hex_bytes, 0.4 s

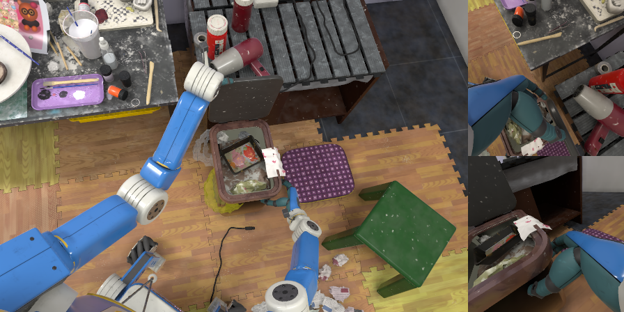R 226 1239 326, -72 58 38, 56 17 81, 76, tips 14 2 125, 21 96 126, 4 90 125. L 24 910 537, 59 64 49, 70 -71 9, 51, tips 15 0 124, 15 -86 126, 6 -44 67. Base. Camera 1514, 7 94 34, 100 -8 0

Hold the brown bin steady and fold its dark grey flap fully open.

8008008008008008005EC80080080080080080080080080090D7F187784D7F7752A0E8017F48038037F4806800800800800800800
